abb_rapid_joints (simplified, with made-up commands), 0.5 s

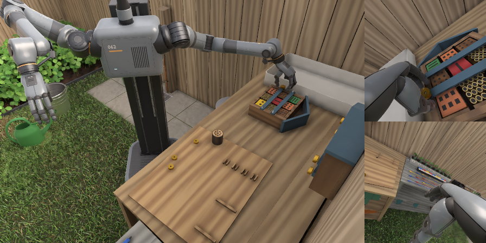R joints 51 126 -34 143 109 -46 28, 450 -260 354, 0 1 -100, 94 34 1, 96, tips 17 -13 122, 29 106 123, 6 107 125, -18 107 121. L joints -50 32 62 96 62 -59 -4, 56 773 97, 1 -1 -100, -61 -79 0, 40, tips 18 -19 123, 26 -75 125, 6 -76 124, -13 -40 64. Torso joints 662. Base. Camera 1196 233 946, -73 -1 -68, 3 100 -5
T_ROB_R: MoveAbsJ [51.2,126.0,-33.9,143.3,108.6,-46.0,28.1], v10, fine, tool0;
T_ROB_R: g_MoveTo 96.0;
T_ROB_R: Set_thumb [16.8,-12.7,121.9];
T_ROB_R: Set_index [29.1,106.0,123.5];
T_ROB_R: Set_middle [5.6,107.0,124.6];
T_ROB_R: Set_ring [-18.0,106.8,121.1];
T_ROB_L: MoveAbsJ [-49.8,32.4,61.7,96.5,62.4,-59.4,-3.9], v10, fine, tool0;
T_ROB_L: g_MoveTo 40.0;
T_ROB_L: Set_thumb [17.5,-18.7,123.3];
T_ROB_L: Set_index [26.1,-75.0,124.6];
T_ROB_L: Set_middle [5.6,-75.6,124.4];
T_ROB_L: Set_ring [-13.2,-40.2,64.2];
Set_torso [662.0];
Set_base [0.0,0.0,0.0];

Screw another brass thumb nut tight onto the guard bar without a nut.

T_ROB_L: MoveAbsJ [-50.5,33.0,62.6,97.6,63.8,-60.6,-4.5], v20, fine, tool0;
T_ROB_L: g_MoveTo 39.1;
T_ROB_L: Set_thumb [17.0,-19.1,123.3];
T_ROB_L: Set_index [26.1,-74.1,124.6];
T_ROB_L: Set_middle [5.6,-75.3,124.5];
T_ROB_L: Set_ring [-13.2,-40.3,66.4];
